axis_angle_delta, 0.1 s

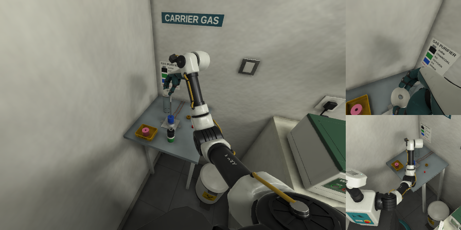R 624 -267 265, 2 41 -91, 100 -6 0, 38, tips 16 20 124, 24 73 125, 7 73 125, -10 42 56, -22 42 51. Base. Head -25 40. Camera 84 -40 618, 67 -32 -67, -42 -91 1

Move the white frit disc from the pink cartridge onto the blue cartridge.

position: 0.2 -1.7 -1.9; rotation: -0.08 -0.26 -0.96 1.6; gripper: 2.3; thumb: 0.1 1.2 -0.2; index: -0.1 -0.6 -0.1; middle: 0.0 -0.6 -0.2; ring: 0.0 -0.1 0.1; little: 0.0 0.0 0.0
head: 0.1 0.0
